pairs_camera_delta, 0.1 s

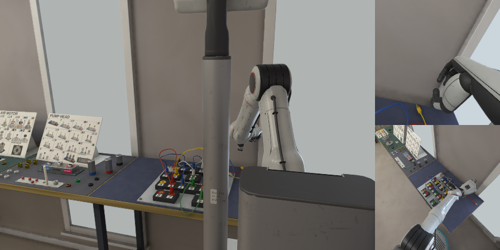R 294 96 1422, 11 65 75, 45 -70 55, 11, tips 25 44 154, 25 90 156, 9 62 106, -14 57 94, -30 55 84. Base. Camera 1477, -2 -97 -26

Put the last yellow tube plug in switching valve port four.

position x=+6 y=+14 z=+8 rotation rx=-1.9 ry=+6.5 rz=+6.9 grip=+1 thumb thumb_x=+0 thumb_y=+0 thumb_z=+0 index index_x=+0 index_y=+0 index_z=+0 middle middle_x=+0 middle_y=+0 middle_z=+0 ring ring_x=+0 ring_y=+0 ring_z=+0 little little_x=+0 little_y=+0 little_z=+0
